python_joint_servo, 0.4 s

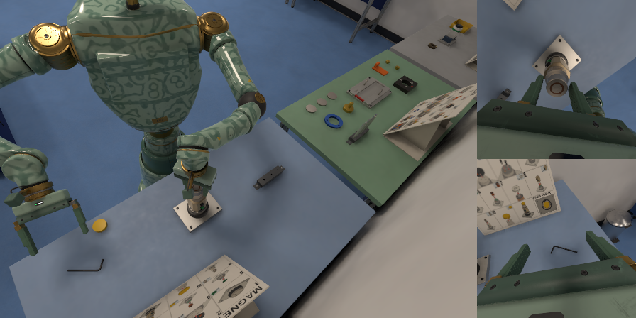R joints 69 73 -81 117 39 -48 -104, 551 -324 159, 81 13 -57, 15 -99 0, 110. L joints 78 13 -66 80 119 -133 -109, 516 54 166, 0 0 -100, -63 -78 0, 50. Torso joints 370. Base. Camera 866 -15 855, -50 28 -82, 35 93 10
right.servo_j([1.199, 1.269, -1.413, 2.049, 0.677, -0.831, -1.807])
right.gripper.move(0.110)
left.servo_j([1.364, 0.222, -1.158, 1.388, 2.069, -2.329, -1.907])
left.gripper.move(0.050)
torso.move(0.370)
base.move(0.000, 0.000, 0.000)

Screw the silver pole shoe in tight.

left.servo_j([1.471, 0.257, -1.325, 1.389, 2.087, -2.136, -1.090])
